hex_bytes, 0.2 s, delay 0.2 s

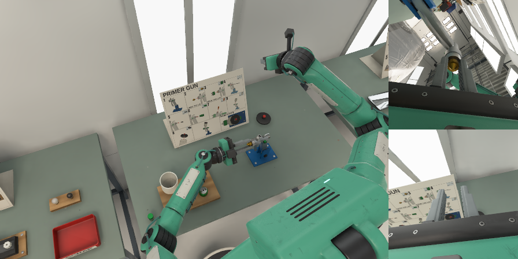R 280 733 805, -24 63 74, 95 0 31, 26. L 223 1006 581, 93 0 37, -25 -73 64, 19. Base. Camera 1180, -1 84 55, 100 1 0

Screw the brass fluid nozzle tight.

800800800800800800C2E80380E8027FB80ED42FFF800800800
